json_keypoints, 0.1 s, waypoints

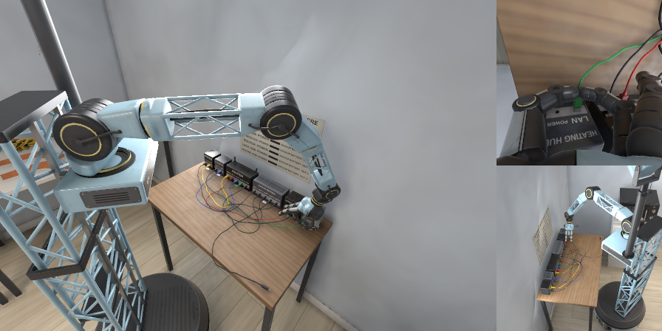R 793 39 37, -18 18 -97, -60 76 25, 0, tips 0 -13 158, 30 106 171, 0 8 160, -30 108 170. Base. Camera 323 -640 881, 22 81 -55, 97 -23 5
{"arm": {"points": [814.7, 18.1, 153.3, 799.4, 31.8, 34.7, 787.3, 47.0, 39.7], "thumb": [0.0, -13.1, 158.1], "index": [30.3, 105.5, 170.8], "middle": [0.0, 8.5, 160.4], "ring": [-30.3, 108.3, 170.0]}, "base": [0.0, 0.0, 0.000]}

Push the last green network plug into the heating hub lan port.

{"arm": {"points": [813.5, 19.9, 153.9, 805.2, 37.5, 35.0, 792.0, 52.4, 39.9], "thumb": [0.0, -8.2, 155.2], "index": [30.3, 97.2, 175.6], "middle": [0.0, 0.5, 155.5], "ring": [-30.3, 109.0, 169.9]}, "base": [0.1, 0.1, 0.000]}
